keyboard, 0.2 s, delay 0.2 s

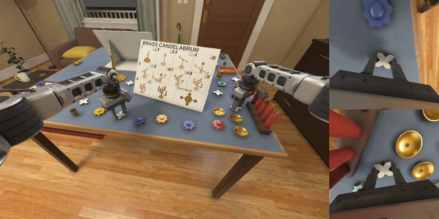R 373 432 492, 0 100 0, -85 0 -53, 40. L -217 433 437, 0 100 0, -66 0 -75, 40. Base. Camera 445, 0 67 74, 100 0 0

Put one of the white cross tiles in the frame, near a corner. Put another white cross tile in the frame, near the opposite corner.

R> a9 r30 s2 q5 x10 L> d7 r29 s4 e4 x40
